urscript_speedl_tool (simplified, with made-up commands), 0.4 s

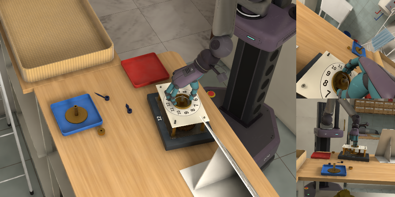R 172 1246 1140, -1 100 0, -96 -1 -26, 49, tips 15 15 125, 24 76 125, 6 80 125, -10 43 57, -22 42 52. Camera 1363, 3 74 67, 100 -4 0

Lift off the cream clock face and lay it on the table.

speedl(in_tool([-0.001, 0.000, -0.016, 0.00, 0.00, 0.00]), a=5)
rq_move(165)
set_thumb([0.000, 0.000, 0.000])
set_index([0.000, 0.000, 0.000])
set_middle([0.000, 0.000, 0.000])
set_ring([0.000, 0.000, 0.000])
set_little([0.000, 0.000, 0.000])
